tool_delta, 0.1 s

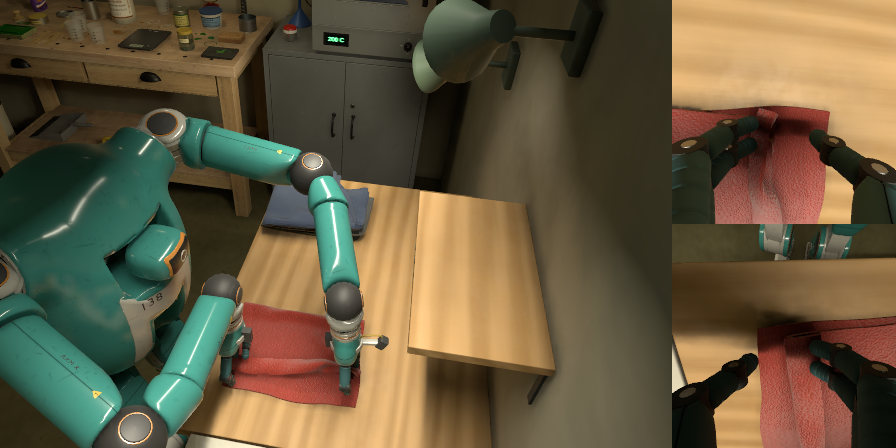R -191 944 596, 0 100 -2, 13 2 99, 50, tips 0 -34 146, 12 33 147, -12 33 147. L 53 946 579, 8 100 -4, -14 -3 -99, 50, tips 0 34 146, 12 -33 147, -12 -34 146. Base. Camera 1783, 2 66 75, 100 -3 0

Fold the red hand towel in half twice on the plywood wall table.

R494507498502500499501t500500500i500500500m500500500 L500505500498498500500t500500500i500500500m500500500 B500500500
